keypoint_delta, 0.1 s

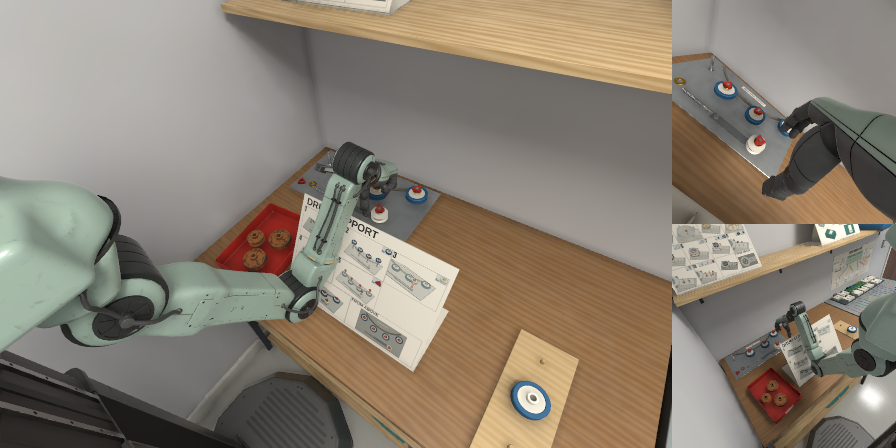R 39 658 651, 1 100 3, 51 -3 86, 88, tips 20 3 149, 31 110 150, 8 109 150, -13 48 80. Base. Camera 855, -8 76 65, 99 10 0

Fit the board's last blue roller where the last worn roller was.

R541498470505501505500499497t500500500i500500500m500500500r500500500 B500500500
